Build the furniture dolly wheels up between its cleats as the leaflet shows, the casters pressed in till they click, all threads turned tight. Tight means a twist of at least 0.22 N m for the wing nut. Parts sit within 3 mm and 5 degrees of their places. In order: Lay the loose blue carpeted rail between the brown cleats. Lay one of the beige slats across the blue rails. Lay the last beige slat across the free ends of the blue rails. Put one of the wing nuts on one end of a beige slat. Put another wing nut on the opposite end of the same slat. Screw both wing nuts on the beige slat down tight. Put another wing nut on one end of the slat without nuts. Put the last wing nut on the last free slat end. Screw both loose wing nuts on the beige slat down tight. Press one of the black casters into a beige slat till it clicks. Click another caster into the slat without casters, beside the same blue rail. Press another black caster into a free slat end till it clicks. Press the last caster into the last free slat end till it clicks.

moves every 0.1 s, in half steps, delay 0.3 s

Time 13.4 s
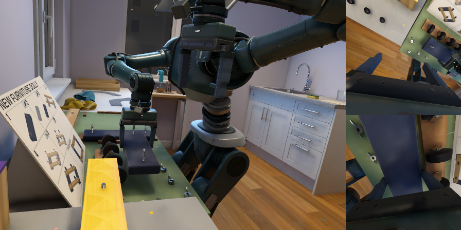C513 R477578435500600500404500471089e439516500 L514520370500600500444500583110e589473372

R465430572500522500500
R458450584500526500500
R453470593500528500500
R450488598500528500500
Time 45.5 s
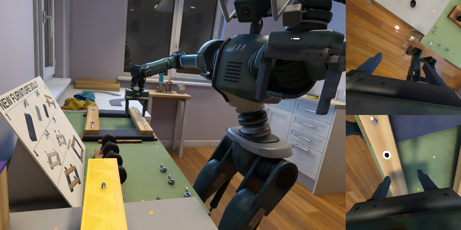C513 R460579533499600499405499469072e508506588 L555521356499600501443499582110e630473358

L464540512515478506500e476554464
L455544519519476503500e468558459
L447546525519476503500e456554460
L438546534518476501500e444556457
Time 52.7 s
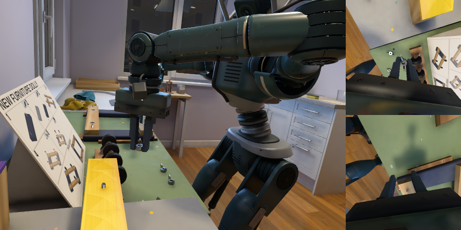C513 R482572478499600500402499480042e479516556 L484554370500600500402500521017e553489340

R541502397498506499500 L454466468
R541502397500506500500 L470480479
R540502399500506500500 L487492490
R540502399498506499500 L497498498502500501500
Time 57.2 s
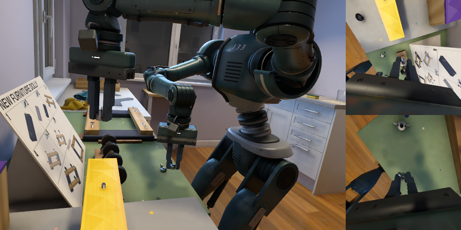C513 R508584409500600500400500495017e484526481 L467537359500600500402500521017e542482348

B518480501
B523474501
B526470501
B528467501
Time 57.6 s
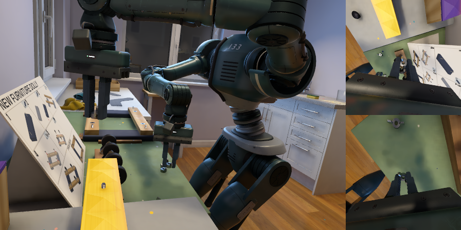C513 R504584412500600500400500495017e481526483 L463537361500600501402499521017e538482350

B528467501
B527468500
B525471500
B521476501
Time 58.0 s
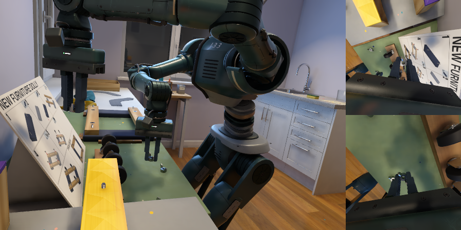C513 R491584420500600500400500495017e467526491 L450537369500600500402500521017e525482358

B516482501
B510489500
hold
hold
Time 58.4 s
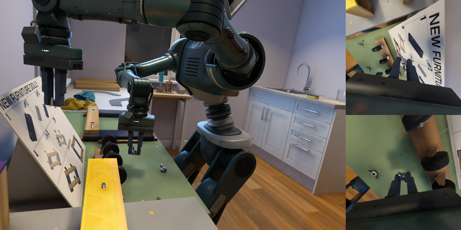C513 R475584429500600500400500495017e452526500 L434537378500600500402500521017e510482367

hold
hold
hold
hold
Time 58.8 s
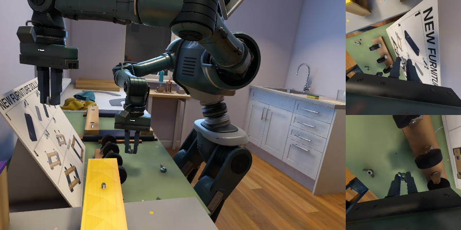C513 R473584430500600500400500495017e449526502 L433537379500600500402500521017e507482369

hold
R499476502 L498504520500492500500
R495452509 L496510541500482500500
R483438531 L495516563500474500500
R471440557 L493520578500468500500
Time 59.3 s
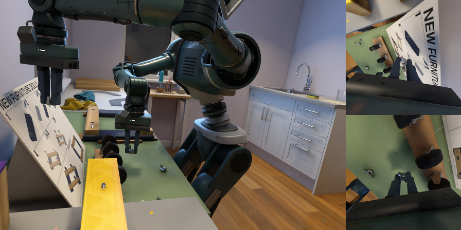C513 R473584430500600500400500495017e449526501 L433537379500600500402500521017e507482369

R459462578 L493522587500464500500
R453486593 L492522589500464500500
R450498598 L493522587500462500500
R448500597 L493524587500462500500e464494532
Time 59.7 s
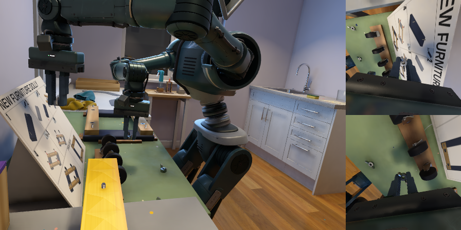C513 R470572437500600500400500495017e444521507 L432540392500600500400500503017e504482371

R448502597 L494524588500462500500e463490537
R450502598 L492522589502462501500
R450500598 L492522589502462501500
R449500595 L493522587500462500500
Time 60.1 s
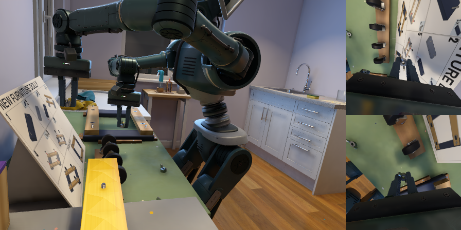C513 R459570457500600499400500495017e436520529 L430546411500600500403500475017e496481377

R449502595 L494522588500462500500
R450502598 L492522589500462500500
R450500598 L493522587500464500500
R448500597 L494522588502464501500
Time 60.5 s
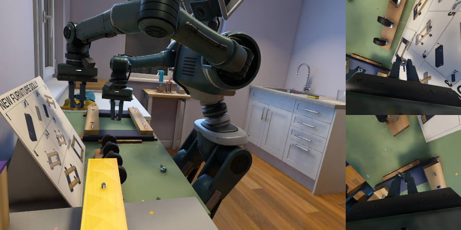C513 R448570479500600499400500495017e436518553 L429550431500600500414500449017e488481386

R448500597 L492522589502462501500
R449500595 L492522589500462500500e469502572
R451502596 L494524588500462500500e472502576
R450502598 L494522588499462502500e475512573
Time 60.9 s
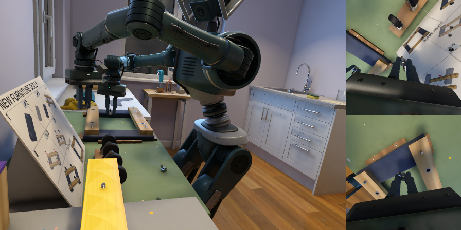C513 R437571500500600500400500495017e442515575 L427555450500600500432500427017e479483399

R448500597 L494524586500464500500e478522572
R448500597 L493526583502466501500e483520573
R449500595 L494542568502472501500
R451500596 L496554548499480502500
